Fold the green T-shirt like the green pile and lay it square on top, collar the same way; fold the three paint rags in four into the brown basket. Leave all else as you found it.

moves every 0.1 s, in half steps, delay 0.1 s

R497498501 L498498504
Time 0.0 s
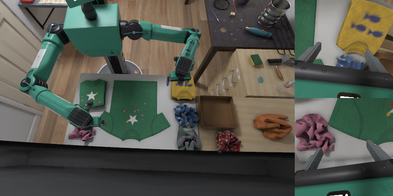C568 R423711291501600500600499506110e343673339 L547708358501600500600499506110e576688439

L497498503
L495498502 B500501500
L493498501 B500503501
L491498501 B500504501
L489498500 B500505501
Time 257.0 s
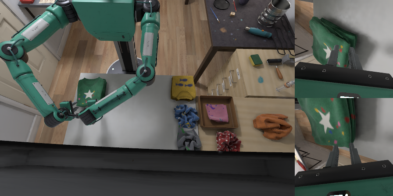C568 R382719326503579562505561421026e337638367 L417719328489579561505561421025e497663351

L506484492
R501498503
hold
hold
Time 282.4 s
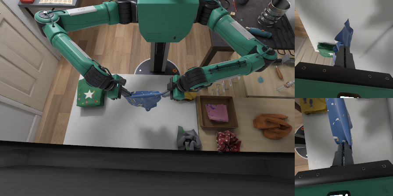C568 R475673324550586499497500400004e385621395 L521672323450587502497500400002e633639357

R505504478 L504506480
R507512466 L502510468499498497500
R510516459498500504500 L501512461
R509518456 L500514457
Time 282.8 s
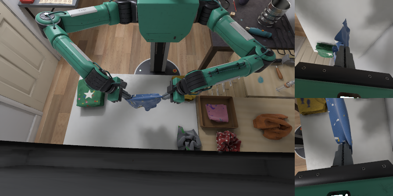C568 R476674320550587498496500400002e387622392 L521674319450587502497500400002e631640356

R509518456498500504500 L500516457499500497500
R507520457e532502464 L500518459
R504520458500502504500 L498518458499500497500e472506489
R501522460 L500518459e470502488
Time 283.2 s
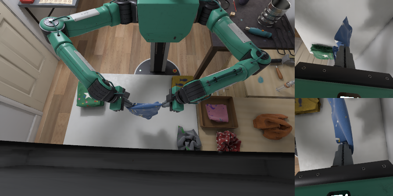C568 R478679310548588498497500400002e393622385 L520678309452588502497500400002e627642354

R501524460498500504500 L500518459499500497500
R500526459 L501520460499498497500
R499524461499500502500 L501520461499498497500
R498528462500502504500 L501522461499500497500
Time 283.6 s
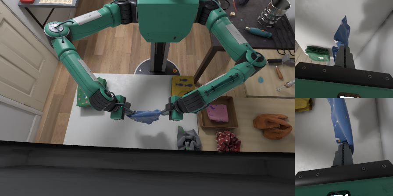C568 R478684301546589498497500400002e399624378 L520682300454589502497500400002e621643352

R499530465 L500524463499500497500
R500534470498500504500 L500528468499500497500
R500538474498500504500 L500534474500500496500
R499542480498500506500 L501540481498500495500
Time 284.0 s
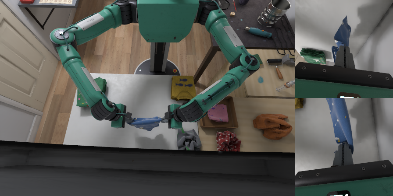C568 R477691293544590499496500400002e404628373 L520688291456590502497500400002e615646350

R501546487500500506500 L503544488498500495500
R501544498498496506500 L503544499498502495500e484514496
R501544509497492507500 L503544510497504492500e490510498
R501538524494488508500e503506497 L503538525497506492500e499512502
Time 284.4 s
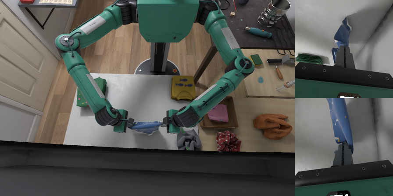C568 R477701289541591499498499400002e407632370 L520698288459591502496500400002e612650349

R503532536494486508500e497500503 L503534536496508494500e507514503
R501526539495486507500 L503530540496510494500
R502528542495486507500 L502530542496510494500
R500530541494484508500 L503532540497510492500
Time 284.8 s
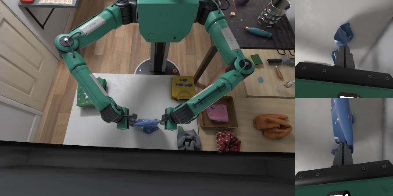C568 R477709296535593499507496400002e406632371 L520706294464593501490497401002e614652350

R501528539494482508500 L504534538497510492500
R504526538494482508500 L503534540497512492500
R503528540494482508500 L503532540497512492500
R503528540494480508500 L503532540497512492500e498502499
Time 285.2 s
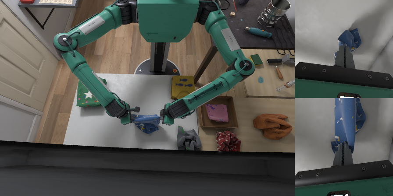C568 R477716304530595499520493402002e403633372 L520713302470595501482495402002e616654351

R503526540495480507500 L500530541497512492500e498500499
R501526539496480509500e503498499 L501530539497512492500e497506501
R501526539496480509500e506494496 L503530540497512490500
R503526540496480509500 L503530540497514490500
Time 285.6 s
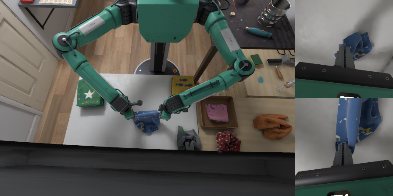C568 R477722312524597499534491407002e402633373 L520720311475597501473494404002e617654351

R502528542497480512500 L502532542496514490500
R500526541497480512500 L502530542496514490500
R500526541497480512500 L502530542497514490500
R500526541498478510500 L502530542497514490500
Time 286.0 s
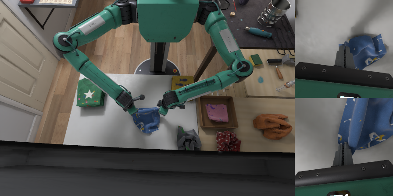C568 R478728320517599500549491413002e403632373 L520727319483599500463494407002e616656351

R501526544498476510500e499514497 L502528542498516488500
R501524544497476512500e500524496 L502526542498518488500
R500522543497474512500e502522494 L503526545498518488500
R500522543498474510500e504510495 L503526545498516488500
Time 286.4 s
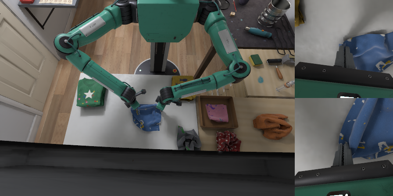C568 R478734329509600500563494423002e403634372 L521734328491600501452496412002e613657350

R500522543500478511500 L504522543498516488500
R501516535501486509500 L503516536499512491500
R500508526500492506500e504514495 L502510527500508496500
R500504515500496504500e496516500 L500504515501504498500
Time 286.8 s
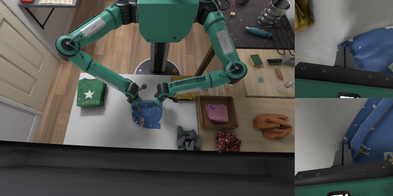C568 R477739337501600500575499434002e404636371 L521739336499600500443499418002e610658349

Re501510498 L500500504
hold
hold
hold
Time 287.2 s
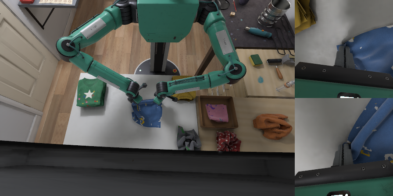C568 R477739339499600500576500435002e404637371 L521740338500600500441500419002e609658349

hold
R500498504500500500515
R498498506500500500522
R494498508
R492496510498500499507
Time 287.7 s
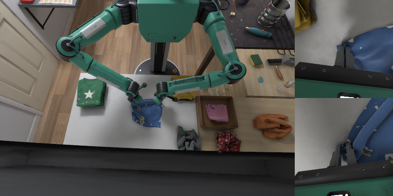C568 R477740339500600500576500435023e403637372 L521740338500600500441500419002e609658349

R493494508
R495492507
R498494506
hold
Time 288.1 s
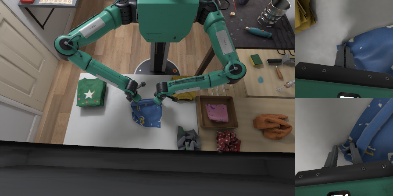C568 R475739341500600499576500435030e401637373 L521740338500600500442500419002e609658349

hold
R499480502502496501500
R500462500502494501504
R501446498500490500500
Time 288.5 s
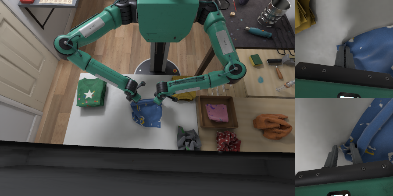C568 R475737341500600500576500436030e401636374 L521740338500600500442500419002e609658349

R502442496500482500507
R503452488500474500500
R508468481500468500500e511484494
R514478471502466501500e522490483
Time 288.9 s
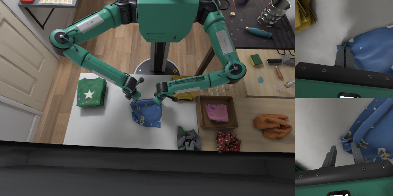C568 R475727339500600500584500446037e399631376 L521740338500600500442500419002e609658349

R519482465502464501505e525494480
R521484459500464500500
R525484456498466499500
R526486452500466500500
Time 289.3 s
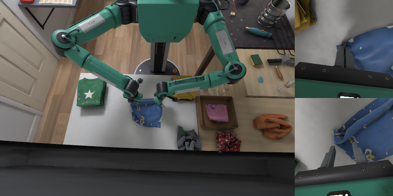C568 R478723332500600501595500470042e404629373 L521740338500600500441500419002e609658349

R528490453500464500505 L501498503
R530494452500464500500
R532496455500466500500
R534496460498466499500
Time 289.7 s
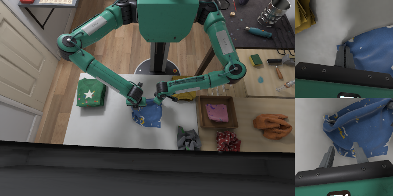C568 R484721321500600501600500496047e411631368 L521740338500600500442500419002e609658349

R537498461498464499500
R544502462500464500500e553510470
R551506460500466500500
R557510461498466499500
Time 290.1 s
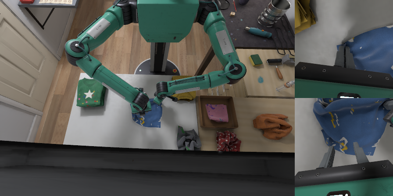C568 R492721312500600501598500522047e420633362 L521740338500600500442500419002e609658349

R561512462498466499500
R561516467499466502500
R560518470500464500500
R557522476498464499500
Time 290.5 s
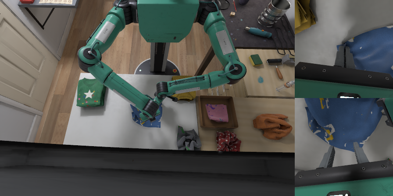C568 R505724304499600501589500546047e434638356 L521740338500600500442500419002e609658349

R550526484498468499500
R538528492498478499500
R523524496498486499500
R508516501
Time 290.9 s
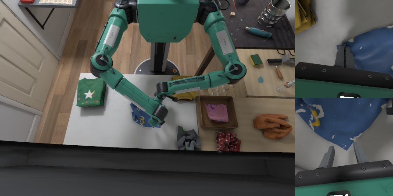C568 R515730300500600501576500565047e444644352 L521740338500600500442500419002e609658349

hold
R499498502
hold
hold
hold
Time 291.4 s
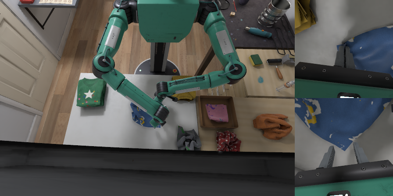C568 R516732299500600500574500567047e446645352 L521740338500600500442500419002e609658349

hold
R497498501
hold
R499498502
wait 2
R497514503
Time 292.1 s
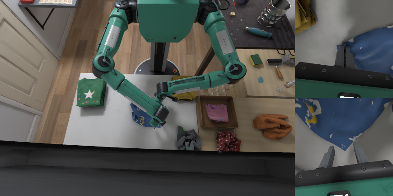C568 R516732299500600500574500567047e445645352 L521740338500600500442500419002e609658349

R495528502500502500500
R495536502
R496534500e509516499
R497520501e506510500
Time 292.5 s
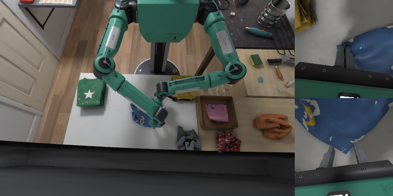C568 R515737299500600501575500566047e446648352 L521740338500600500442500419002e609658349

hold
hold
R499500502
hold
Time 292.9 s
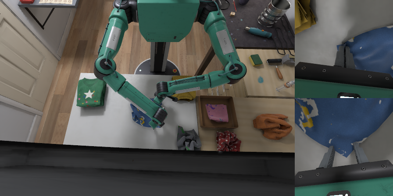C568 R515740299500600500575500566047e446649352 L521740338500600500441500419002e609658349

hold
R499500502
R499502502
R499504502
R501504503
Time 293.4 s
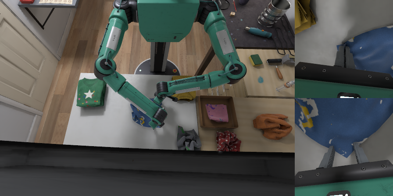C568 R515740299500600500575500566047e446649352 L521740338500600500441500419002e609658349

R501506503
hold
hold
hold
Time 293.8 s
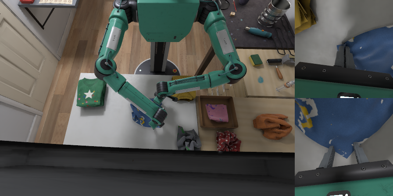C568 R515741299500600500575500566047e446650352 L521740338500600500441500419002e609658349

hold
R499506502500500500490
R499504502500500500490
R498504504500500500490
R500504504500500500503
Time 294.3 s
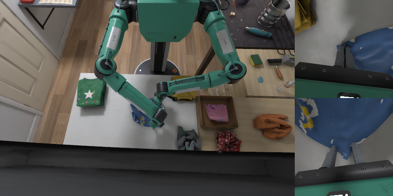C568 R515741299500600500575500566037e446650352 L521740338500600500442500419002e609658349

hold
R499504502
R499504502500500500490
R499504502500500500490
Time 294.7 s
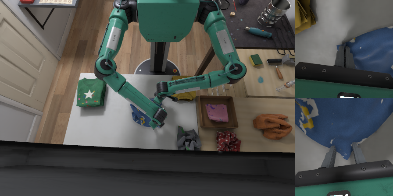C568 R515741299500600500575500566040e446650352 L521740338500600500442500419002e609658349

R498504504500500500494
hold
R499504502
hold
R499504502499500502493
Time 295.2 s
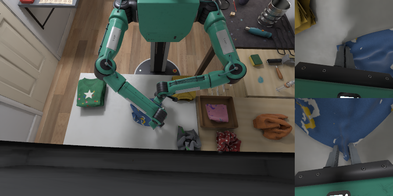C568 R515741299500600500575500566025e446650352 L521740338500600500442500419002e609658349

hold
hold
hold
R499504502500500500492
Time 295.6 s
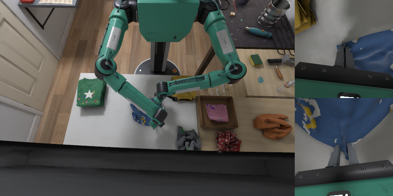C568 R515741299500600500575500566019e447650352 L521740338500600500442500419002e609658349

hold
hold
hold
R497504501500502500496
hold
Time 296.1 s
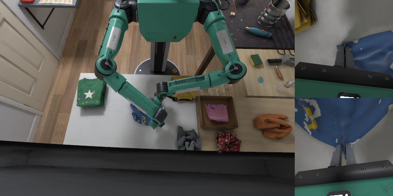C568 R515741299500600500575500566011e447650352 L521740338500600500442500419002e609658349

R497504501500500500503
hold
R498504499497500501495
hold
R497504501500500500500
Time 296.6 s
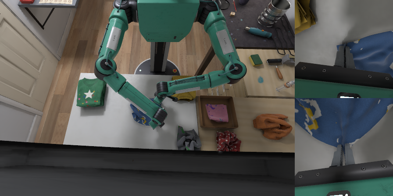C568 R515741299500600500575500566003e446650352 L521740338500600500442500419002e609658349

hold
R498502499
hold
R498504499
hold
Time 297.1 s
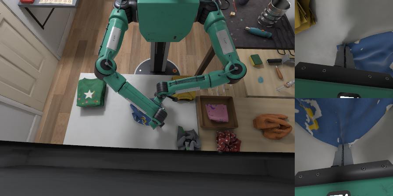C568 R515741299500600501575499566002e446650352 L521740337500600500442500419002e609658349

hold
R495490502497502501500 L497488503500504500500
R492472503497504501500 L495474502500506500500
R487452505497506501500 L493456501501508498500
R482440508498508499500 L491446501501510498500
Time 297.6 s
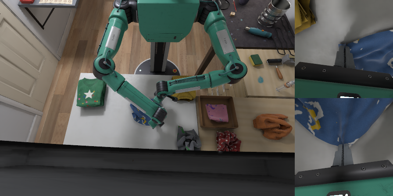C568 R514738300500600500576500565002e445648352 L520736337500600499440499420002e609656349

R478436506499514497500 L488444497501514498500
R474438506498518495500 L489444495500520496500e483462495
R470440505498518495500 L489444495499524493500
R465442505499518493500 L486444497499526493500
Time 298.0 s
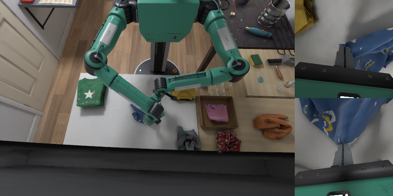C568 R509725301502600498582499557002e438641354 L518724336502600499430501428002e607649348

R465446505499520493500 L487446495499526493500
R464446503498520495500 L490446494499526493500
R464446503498522495500 L492446494496526494500
R464446503497524492500 L496446494496528494500
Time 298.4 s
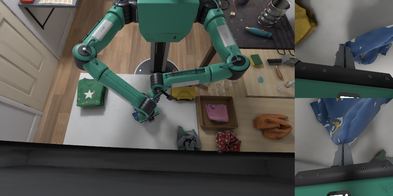C568 R501713301506600496590496544002e427634358 L515713335507600497418505443002e602642348

R465448505497526492500e462472523 L497448490496530494500
R468448504496528494500 L500448485496530494500e492466503
R469448502495530496500 L501450481496530494500e494466504
R469450502493532495500 L503450477494530493500e494468504
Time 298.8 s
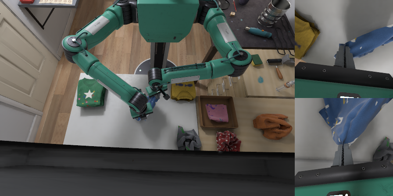C568 R494702302510599491596492526002e418628364 L515702332511599492408507462002e600635348

R471454503494532493500 L502454475494532493500e494474504
R473454502496532494500 L501454472495532496500e498478504
R476458501495532496500 L501458470495532496500e497482503
R480462501493530495500 L504464469493530495500e497482503
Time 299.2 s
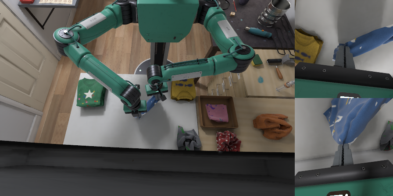C568 R487692302512598485599488502002e411623369 L515692326512598486402510484002e599628349

R485468500493530495500 L504470469493530495500
R485472500495532496500 L504472469493532497500
R487474499494532498500 L505474467493532497500
R489474500492530499500 L506474464492532499500
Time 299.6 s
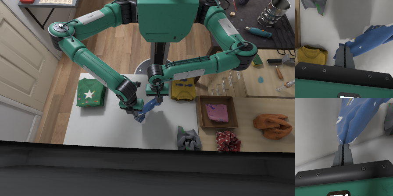C568 R483686301511597478597485480002e407619373 L515686319511597479401513507002e599625350

R491478501492530499500 L507476462494532500500
R491480501494532498500 L507480462494530498500
R494484500494532498500 L503486460493530497500
R494490498493532497500 L502490458492532499500
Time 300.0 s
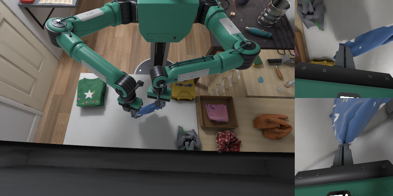C568 R481682301506596471589482459002e406615375 L516681310507596472405516529002e601624350

R497494497492530499500 L503494456494532500500e506504500
R499496493494530500500 L504496454494530500500
R500498494496524500500 L503498462494524500500
R502498494497518501500 L502500473496516500500
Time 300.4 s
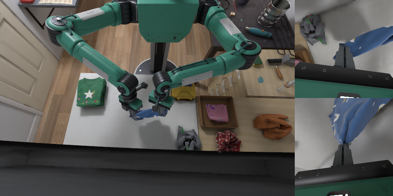C568 R480681299501594466578478441002e407613376 L516681300502594467414518548002e603624350

Re511494494 L501498487497510501500
hold
R501496503
hold
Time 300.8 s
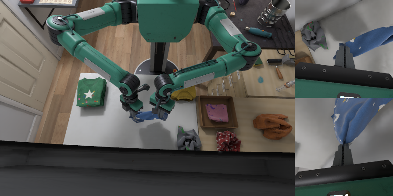C568 R480681299498594465575478437002e409612375 L516681297499594466417519553002e603625350

hold
hold
R501498503
hold
